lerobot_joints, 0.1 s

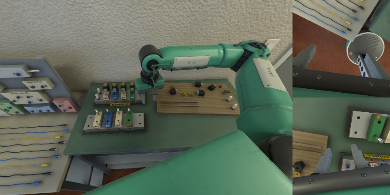R joints 91 45 -86 126 -86 93 82, 448 -157 154, -1 0 -100, 2 100 0, 44. L joints 7 99 16 123 111 -104 37, 382 448 290, 0 0 -100, 0 -100 0, 110. Torso joints 623. Base. Head -20 49. Camera 127 -26 561, 62 -23 -75, -34 -94 0
{"right_j1.pos": 91.1, "right_j2.pos": 45.1, "right_j3.pos": -86.1, "right_j4.pos": 125.6, "right_j5.pos": -86.4, "right_j6.pos": 93.3, "right_j7.pos": 81.6, "right_grip.pos": 40, "left_j1.pos": 6.9, "left_j2.pos": 98.7, "left_j3.pos": 16.4, "left_j4.pos": 123.2, "left_j5.pos": 110.6, "left_j6.pos": -104.2, "left_j7.pos": 36.5, "left_grip.pos": 100, "t1.pos": 623.2, "forward.pos": 0.0, "left.pos": 0.0, "turn_left.pos": 0.0, "pan.pos": -20.0, "tilt.pos": 48.7}

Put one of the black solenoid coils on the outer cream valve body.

{"right_j1.pos": 89.5, "right_j2.pos": 54.7, "right_j3.pos": -85.8, "right_j4.pos": 126.5, "right_j5.pos": -87.7, "right_j6.pos": 93.9, "right_j7.pos": 59.8, "right_grip.pos": 40, "left_j1.pos": 7.0, "left_j2.pos": 98.6, "left_j3.pos": 16.4, "left_j4.pos": 123.1, "left_j5.pos": 110.5, "left_j6.pos": -104.3, "left_j7.pos": 36.5, "left_grip.pos": 100, "t1.pos": 623.2, "forward.pos": 0.0, "left.pos": 0.1, "turn_left.pos": 0.0, "pan.pos": -20.0, "tilt.pos": 48.7}
